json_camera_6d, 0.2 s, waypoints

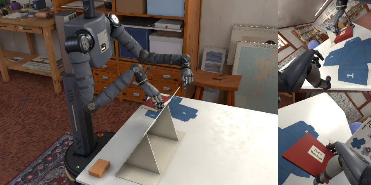R 80 70 1633, 1 90 44, 82 25 -52, 96, tips 16 -16 121, 21 101 125, 4 100 126, -12 99 122, -27 94 107. L 280 -22 1808, 0 100 0, 9 0 100, 39, tips 15 -10 115, 15 -84 116, 6 -44 74, -10 -40 66, -21 -39 60. Base. Camera 1666, -4 -88 -47
{"right": {"position": [0.080, 0.070, 1.633], "rotation": [0.578, -0.367, 0.729, 0.816, 0.249, -0.522], "gripper": 0.096, "thumb": [0.016, -0.016, 0.121], "index": [0.021, 0.101, 0.125], "middle": [0.004, 0.100, 0.126], "ring": [-0.012, 0.099, 0.122], "little": [-0.027, 0.094, 0.107]}, "left": {"position": [0.280, -0.022, 1.808], "rotation": [-0.996, -0.003, 0.088, 0.088, -0.001, 0.996], "gripper": 0.039, "thumb": [0.015, -0.010, 0.115], "index": [0.015, -0.084, 0.116], "middle": [0.006, -0.044, 0.074], "ring": [-0.010, -0.040, 0.066], "little": [-0.021, -0.039, 0.060]}, "base": [0.000, 0.000, 0.000]}

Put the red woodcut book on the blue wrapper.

{"right": {"position": [0.106, 0.063, 1.673], "rotation": [0.587, -0.372, 0.719, 0.810, 0.254, -0.529], "gripper": 0.087, "thumb": [0.011, 0.005, 0.124], "index": [0.021, 0.076, 0.128], "middle": [0.005, 0.087, 0.126], "ring": [-0.012, 0.090, 0.123], "little": [-0.026, 0.092, 0.108]}, "left": {"position": [0.277, -0.004, 1.815], "rotation": [-0.996, 0.001, 0.085, 0.085, -0.005, 0.996], "gripper": 0.040, "thumb": [0.015, -0.010, 0.115], "index": [0.015, -0.084, 0.116], "middle": [0.006, -0.044, 0.074], "ring": [-0.010, -0.040, 0.066], "little": [-0.021, -0.039, 0.060]}, "base": [0.000, 0.000, 0.000]}
